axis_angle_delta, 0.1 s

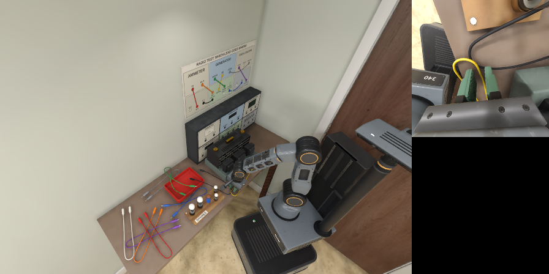R 316 -179 19, 5 -8 -100, 49 -87 9, 20. Base. Camera 688 397 1039, -23 -69 -68, -95 31 1

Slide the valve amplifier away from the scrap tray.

position: -0.5 0.6 2.0; rotation: -0.39 -0.19 0.90 7.6; gripper: 6.0
base: 0.0 0.0 0.0
